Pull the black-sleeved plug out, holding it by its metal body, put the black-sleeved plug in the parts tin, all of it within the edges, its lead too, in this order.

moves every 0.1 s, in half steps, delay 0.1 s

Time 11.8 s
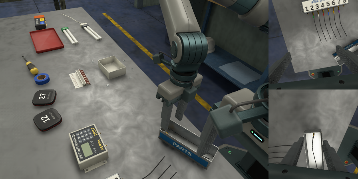C540 R534619352500600499580501560054e530519432 L545589289500600500458500591128e609535235

R502408501
R502426501
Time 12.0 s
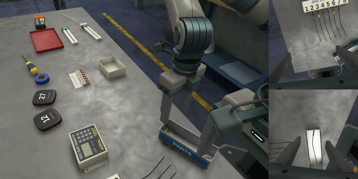C540 R534611352500600499580501560070e532516433 L545589289500600500458500591128e609535235

R504452501
hold
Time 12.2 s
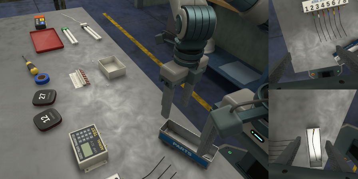C540 R534606352500600499580501560070e533514434 L545589289500600500458500591128e609535235

hold
R502496501
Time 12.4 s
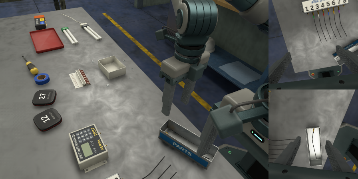C540 R534605353500600499580500560070e533514435 L545589289500600500458500591128e609535235

hold
hold
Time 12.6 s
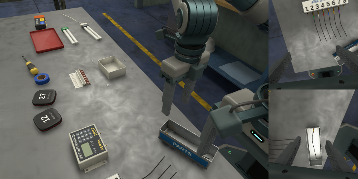C540 R534605353500600500580500560070e533514435 L545589289500600500458500591128e609535235

hold
hold
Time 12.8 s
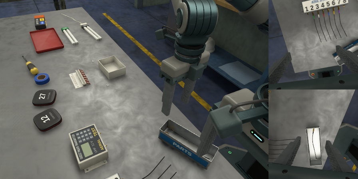C540 R534605353500600500580500560070e533514435 L545589289500600500458500591128e609535235

R503500499
hold
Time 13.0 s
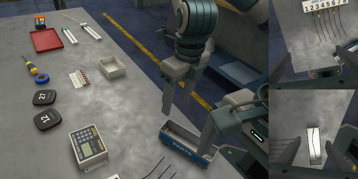C540 R534605353500600500580500560070e533514435 L545589289500600500458500591128e609535235

hold
hold
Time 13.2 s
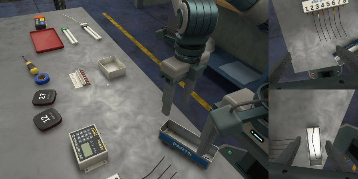C540 R534605352500600500580500560070e533514434 L545589289500600500458500591128e609535235

hold
hold
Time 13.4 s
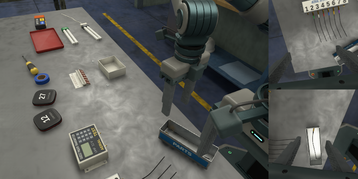C540 R534605352500600500580500560070e533514434 L545589289500600500458500591128e609535235

hold
hold
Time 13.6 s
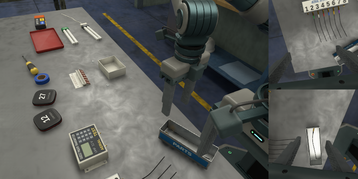C540 R534605352500600500580500560070e533514434 L545589289500600500458500591128e609535235

hold
hold
